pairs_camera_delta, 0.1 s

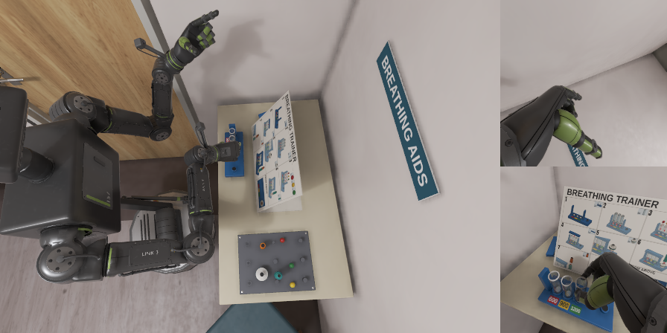R -77 -88 1045, 1 -18 98, 100 -7 -2, 10, tips 14 30 124, 15 65 125, 7 45 63, -10 43 56, -22 41 51. L -119 -355 674, 63 27 -73, -45 89 -6, 72, tips 15 12 123, 15 -106 124, 6 -43 75, -10 -40 66, -21 -39 60. Base. Camera 1862, -3 -36 -93

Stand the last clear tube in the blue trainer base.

R: position x=+1 y=+0 z=+1 rotation rx=+0.2 ry=-0.1 rz=+0.0 grip=-10 thumb thumb_x=+1 thumb_y=+12 thumb_z=-3 index index_x=+2 index_y=-12 index_z=-3 middle middle_x=+0 middle_y=+0 middle_z=+0 ring ring_x=+0 ring_y=+0 ring_z=+0 little little_x=+0 little_y=+0 little_z=+0 | L: position x=+0 y=+0 z=+0 grip=-1 thumb thumb_x=+0 thumb_y=+0 thumb_z=+0 index index_x=+0 index_y=+0 index_z=+0 middle middle_x=+0 middle_y=+0 middle_z=+0 ring ring_x=+0 ring_y=+0 ring_z=+0 little little_x=+1 little_y=+0 little_z=+0 | base forward=+0 left=+0 turn_left=+0.0
